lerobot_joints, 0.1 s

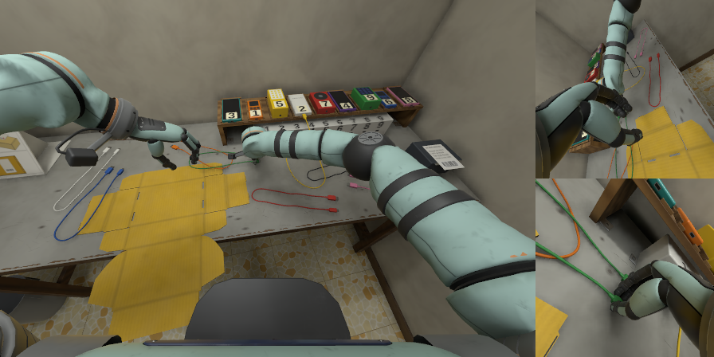R joints 86 13 -90 59 69 -67 97, 599 52 12, 0 0 -100, 100 4 0, 8, tips 13 28 105, 20 48 105, 5 48 105. L joints 76 91 -55 132 123 -63 17, 380 185 247, 0 0 -100, -49 87 0, 30, tips 13 -18 104, 20 -60 105, 6 -60 105. Torso joints 270. Base. Head 0 48. Camera 121 2 538, 59 0 -81, 0 -100 0
{"right_j1.pos": 86.0, "right_j2.pos": 13.1, "right_j3.pos": -90.4, "right_j4.pos": 58.8, "right_j5.pos": 68.9, "right_j6.pos": -66.6, "right_j7.pos": 97.1, "right_grip.pos": 10, "right_thumb_x.pos": 12.8, "right_thumb_y.pos": 27.7, "right_thumb_z.pos": 104.6, "right_index_x.pos": 19.6, "right_index_y.pos": 48.1, "right_index_z.pos": 105.2, "right_middle_x.pos": 4.9, "right_middle_y.pos": 48.1, "right_middle_z.pos": 105.2, "left_j1.pos": 76.2, "left_j2.pos": 91.1, "left_j3.pos": -55.2, "left_j4.pos": 131.9, "left_j5.pos": 122.7, "left_j6.pos": -62.8, "left_j7.pos": 16.9, "left_grip.pos": 37, "left_thumb_x.pos": 13.1, "left_thumb_y.pos": -17.8, "left_thumb_z.pos": 104.2, "left_index_x.pos": 19.8, "left_index_y.pos": -60.0, "left_index_z.pos": 104.9, "left_middle_x.pos": 5.8, "left_middle_y.pos": -60.2, "left_middle_z.pos": 105.4, "t1.pos": 269.8, "forward.pos": 0.0, "left.pos": 0.0, "turn_left.pos": 0.0, "pan.pos": -0.1, "tilt.pos": 48.1}

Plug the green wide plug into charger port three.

{"right_j1.pos": 86.0, "right_j2.pos": 13.0, "right_j3.pos": -90.5, "right_j4.pos": 58.6, "right_j5.pos": 68.7, "right_j6.pos": -66.5, "right_j7.pos": 97.1, "right_grip.pos": 0, "right_thumb_x.pos": 14.9, "right_thumb_y.pos": 45.9, "right_thumb_z.pos": 97.9, "right_index_x.pos": 17.9, "right_index_y.pos": 39.0, "right_index_z.pos": 102.5, "right_middle_x.pos": 4.5, "right_middle_y.pos": 40.1, "right_middle_z.pos": 101.2, "left_j1.pos": 76.3, "left_j2.pos": 91.0, "left_j3.pos": -55.2, "left_j4.pos": 131.9, "left_j5.pos": 122.7, "left_j6.pos": -62.9, "left_j7.pos": 16.9, "left_grip.pos": 37, "left_thumb_x.pos": 13.8, "left_thumb_y.pos": -18.3, "left_thumb_z.pos": 104.2, "left_index_x.pos": 19.8, "left_index_y.pos": -60.1, "left_index_z.pos": 104.9, "left_middle_x.pos": 5.8, "left_middle_y.pos": -60.1, "left_middle_z.pos": 105.5, "t1.pos": 269.7, "forward.pos": 0.1, "left.pos": 0.0, "turn_left.pos": 0.0, "pan.pos": -0.1, "tilt.pos": 48.0}
